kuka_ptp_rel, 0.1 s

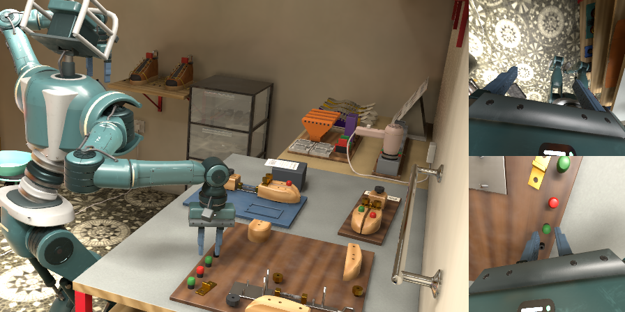R joints 94 140 -96 114 -95 89 101, 86 -592 57, -1 0 -100, -80 60 1, 31. L joints 0 126 31 119 -44 95 -139, 301 289 316, 0 0 -100, 0 -100 0, 110. Torso joints 318. Base. Camera -756 -1481 728, 68 66 -32, 72 -69 7

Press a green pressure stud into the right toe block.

R: PTP_REL {A1 0.11, A2 -0.10, A3 -1.19, A4 -0.26, A5 -0.51, A6 -1.01, A7 -0.05}
